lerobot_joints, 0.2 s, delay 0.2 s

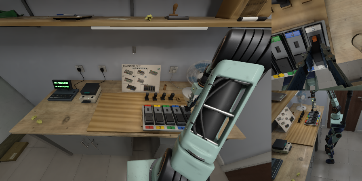R joints 35 30 -6 97 4 53 -38, 427 -319 165, 0 0 -100, -7 -100 0, 23. Torso joints 420. Base. Camera 4 131 703, 74 -4 -67, -5 -100 0
{"j1.pos": 34.7, "j2.pos": 30.1, "j3.pos": -5.6, "j4.pos": 97.2, "j5.pos": 3.8, "j6.pos": 53.0, "j7.pos": -37.8, "grip.pos": 16, "t1.pos": 419.5, "forward.pos": 0.0, "left.pos": 0.0, "turn_left.pos": 0.0}

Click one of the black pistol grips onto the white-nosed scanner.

{"j1.pos": 34.9, "j2.pos": 31.5, "j3.pos": -5.4, "j4.pos": 98.2, "j5.pos": 4.2, "j6.pos": 50.4, "j7.pos": -38.2, "grip.pos": 10, "t1.pos": 419.5, "forward.pos": 0.0, "left.pos": 0.0, "turn_left.pos": 0.0}
